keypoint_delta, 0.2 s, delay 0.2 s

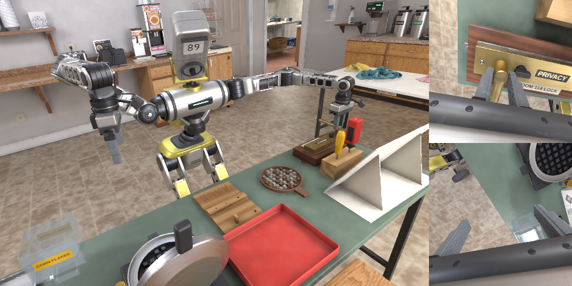R -301 336 631, 0 100 0, 27 0 -96, 110. L 563 554 1126, 0 100 1, -86 0 -52, 25. Base. Camera 671, -4 47 88, 100 8 0

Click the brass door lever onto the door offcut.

R500500500 L500510500521499514479499488 B500500500
